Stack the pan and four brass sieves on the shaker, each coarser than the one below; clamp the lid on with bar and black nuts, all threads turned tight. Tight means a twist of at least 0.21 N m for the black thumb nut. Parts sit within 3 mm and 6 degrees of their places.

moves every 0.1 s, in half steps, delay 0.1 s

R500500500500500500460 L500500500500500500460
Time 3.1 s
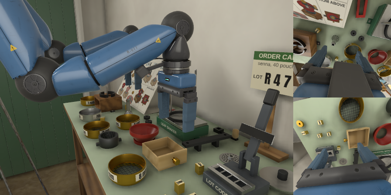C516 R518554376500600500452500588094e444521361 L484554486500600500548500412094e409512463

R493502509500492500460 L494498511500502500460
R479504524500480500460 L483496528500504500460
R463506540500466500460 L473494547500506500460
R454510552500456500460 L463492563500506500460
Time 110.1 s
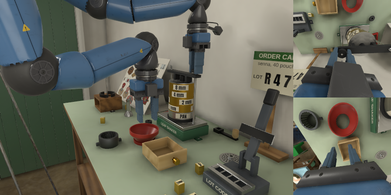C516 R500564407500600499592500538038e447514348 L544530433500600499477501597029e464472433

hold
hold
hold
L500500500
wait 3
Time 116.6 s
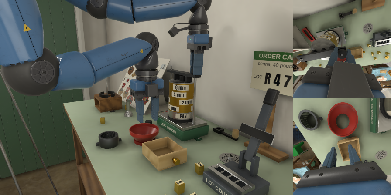C516 R500564407500600499592500538038e447514348 L544531433500600500495500400028e464472432

L499500502500610500500
L499500502500610500500
L499500502500610500500
L499500502500610500500
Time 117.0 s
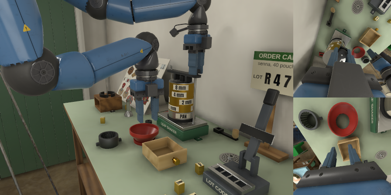C516 R500564407500600499592500538038e447514348 L544531433501600500417501444028e463473432

L499500502500612500500
L499500502500610500500
L499500502500610500500
L500500500500612500500
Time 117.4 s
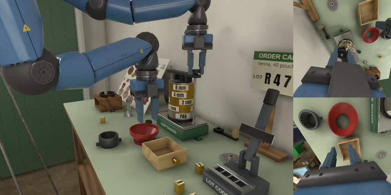C516 R500564407500600499592500538038e447514348 L544531433501600500403501524028e463473432

L500500500500612500500
L499500502500610500500
L499500502500610500500
L499500502500582500500
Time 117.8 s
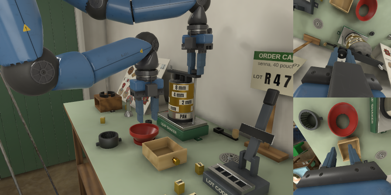C516 R500564407500600499592500538038e447514348 L544531433501600499453501588028e463473433

L500500500500536500500
L500500500500508500500
hold
L500500500500500500510
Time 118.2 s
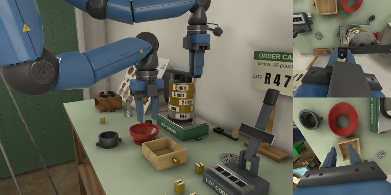C516 R500564407500600499592500538038e447514348 L544531433500600499478501598028e463473433

hold
hold
hold
hold
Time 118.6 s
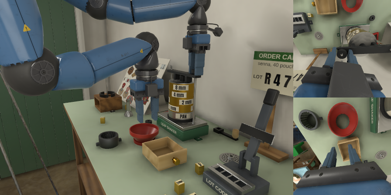C516 R500564407500600499592500538038e447514348 L544532433500600499478501598038e463473433

L498500499500472500500
L498500499500426500500
L500500500500398500500
L500498500502390501500
